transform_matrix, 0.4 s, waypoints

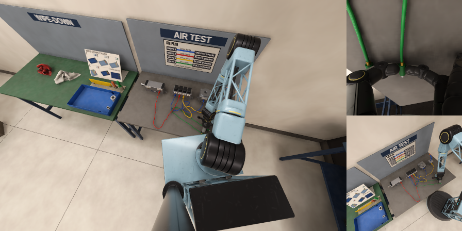R 364 -181 6, -12 -18 -98, 68 -73 5, 10, tips 0 -22 155, 30 118 163, 0 12 154, -30 116 164. Camera 2 195 1094, 45 -6 -89, -13 -99 0
matrix: 0.719 0.684 -0.123 0.364 0.661 -0.728 -0.180 -0.181 -0.213 0.048 -0.976 0.006; gripper: 0.010; thumb: 0.000 -0.022 0.155; index: 0.030 0.118 0.163; middle: 0.000 0.012 0.154; ring: -0.030 0.116 0.164

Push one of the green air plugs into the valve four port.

matrix: 0.719 0.684 -0.127 0.363 0.663 -0.729 -0.171 -0.180 -0.209 0.039 -0.977 0.005; gripper: 0.000; thumb: 0.000 -0.007 0.149; index: 0.030 0.108 0.170; middle: 0.000 -0.006 0.146; ring: -0.030 0.104 0.172
